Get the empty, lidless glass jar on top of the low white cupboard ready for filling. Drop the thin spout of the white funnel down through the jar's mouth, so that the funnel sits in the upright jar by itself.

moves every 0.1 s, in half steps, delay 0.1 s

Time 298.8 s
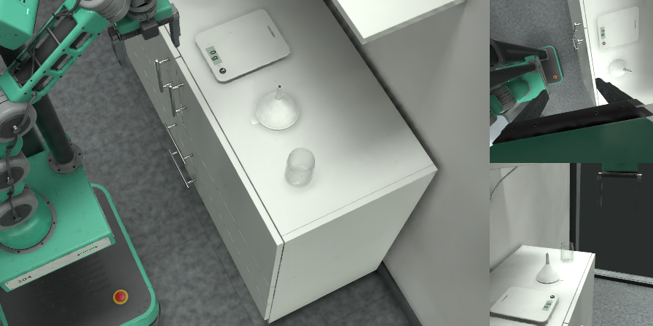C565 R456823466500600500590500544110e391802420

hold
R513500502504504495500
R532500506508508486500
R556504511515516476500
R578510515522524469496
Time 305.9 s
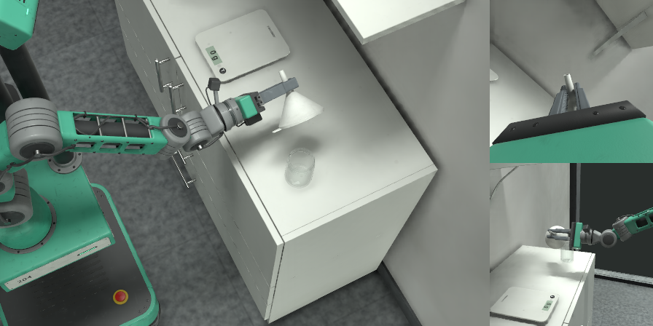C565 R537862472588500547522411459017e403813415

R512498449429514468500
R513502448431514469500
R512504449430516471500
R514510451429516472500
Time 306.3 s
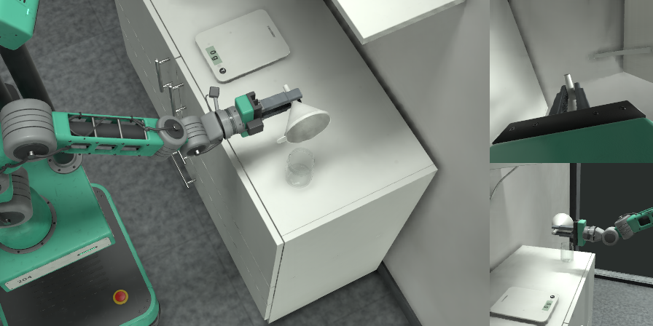C565 R540861462592500538497400509017e401812413

R514512451426516476500
R513518448427514478500
R512520449427514478500
R512524449425512480500
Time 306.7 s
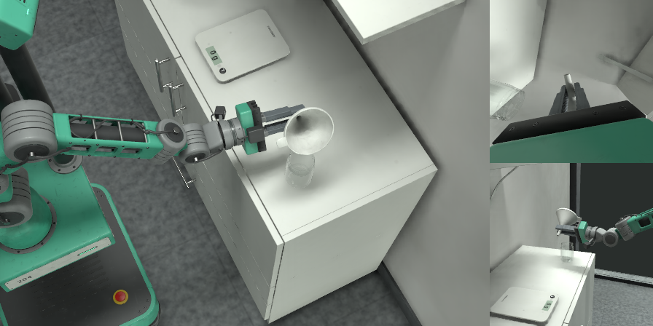C565 R543864451596500528483421559017e402813413

R511526451424512482500
R510528453425510484500
R511530458426508486500
R509526467441506489500
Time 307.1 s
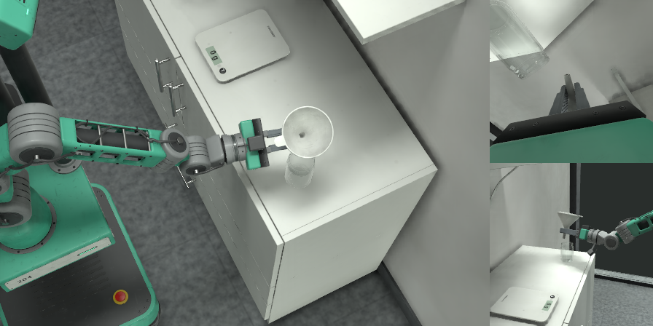C565 R545869441598500520481467592017e404815413

R504520478459504492500
R501508488479504495500
hold
hold
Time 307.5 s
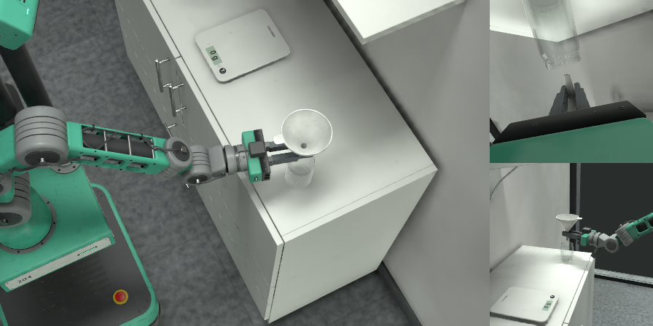C565 R546873436599500517483499599017e407817412

hold
R499514502499498502500
R499528502
R500538500
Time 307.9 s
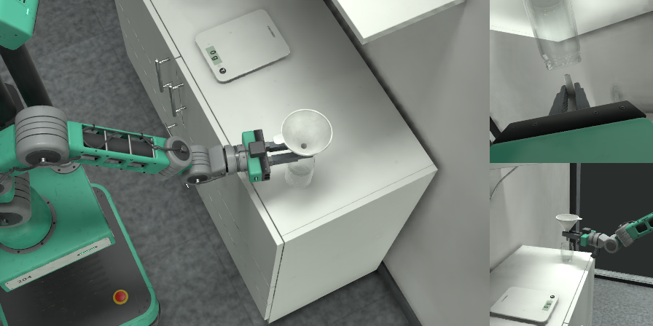C565 R546874436599500517483500599017e407817412

R500538500
R500532500
R500522500500500500540
R498510499500500500540
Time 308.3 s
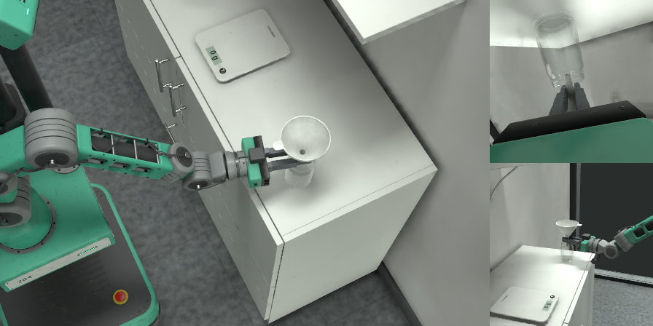C565 R547882436599500517483500599017e411820413

R497504500500500500540
R500500500500500500540
R500500500500500500540
R500500500500500500540
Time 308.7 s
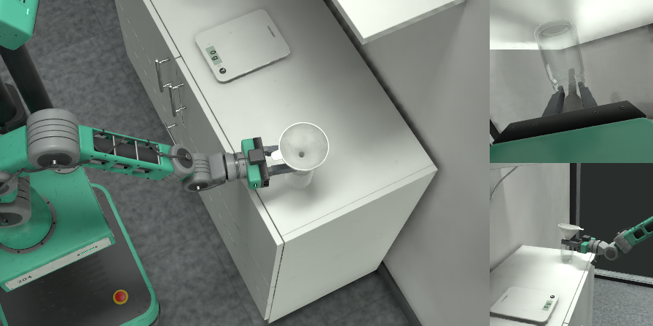C565 R546884436599500517483500599039e412820413

R500498500500500500540
R500498500500500500540
R500500500500500500540
R498500499500500500535
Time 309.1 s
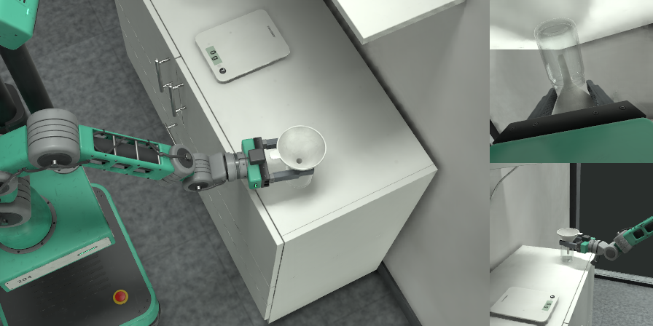C565 R546883436599500517483500599075e412820413

hold
hold
hold
hold
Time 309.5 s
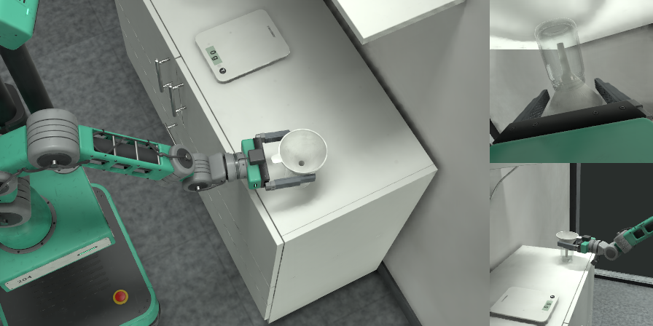C565 R546883436599500517483500599110e411820413

hold
hold
R478500496
R452500492
R424498489
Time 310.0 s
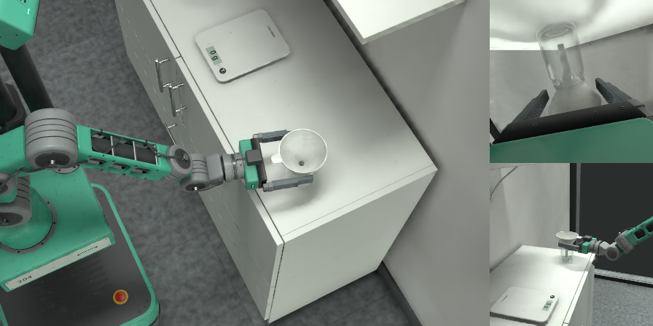C565 R543884435599500517483500599110e410820413

R407498484
R399496483
R401492482
R416486486
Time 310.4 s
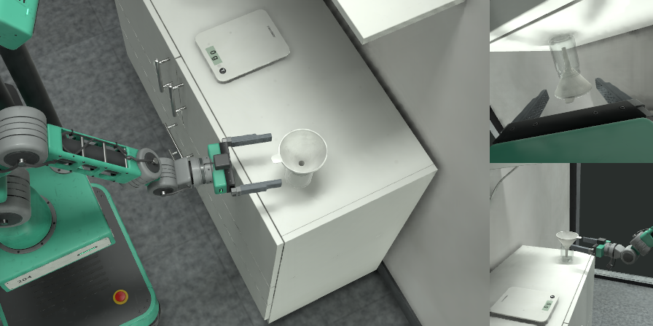C565 R524883432599501517483500599110e398814411

R435484490
R465490494
R488496496
hold
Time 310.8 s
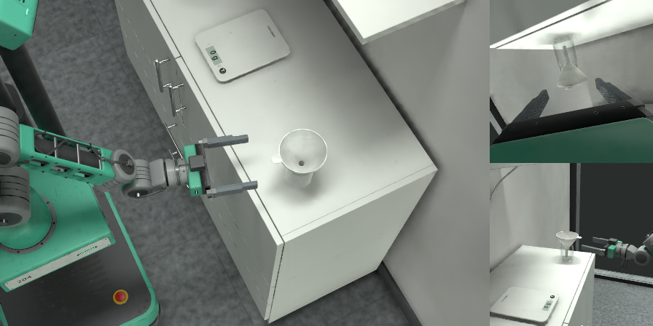C565 R512881430599500517483500599110e385810409

hold
hold
hold
hold
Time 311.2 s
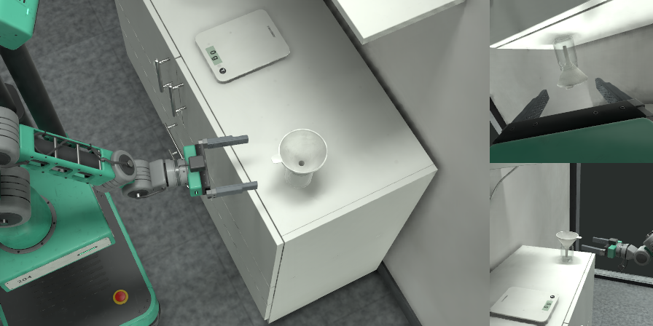C565 R512881430599500517483500599110e385810408

hold
hold
hold
hold
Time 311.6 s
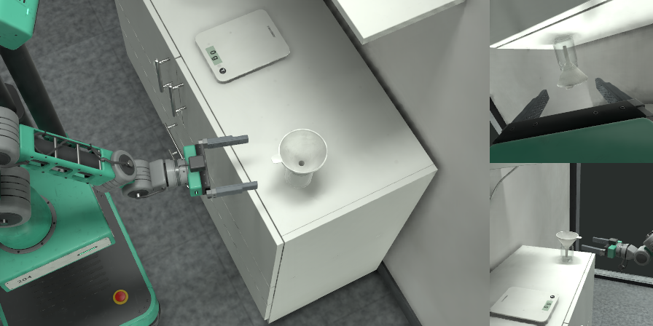C565 R512881430599500517483500599110e385810408

done
